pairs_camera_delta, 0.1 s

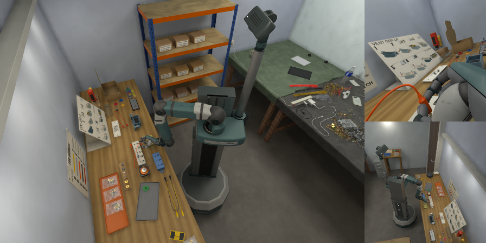R -327 186 1489, -81 58 4, -51 -75 42, 1, tips 18 34 106, 18 56 108, 7 45 63. Base. Camera 1311, 0 -67 -75

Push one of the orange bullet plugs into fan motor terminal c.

position x=+0 y=+0 z=+0 rotation rx=+0.1 ry=+0.1 rz=+0.1 grip=-1 thumb thumb_x=+1 thumb_y=+8 thumb_z=-4 index index_x=+1 index_y=-8 index_z=-4 middle middle_x=+0 middle_y=+0 middle_z=+0 | base forward=+0 left=+0 turn_left=+0.0
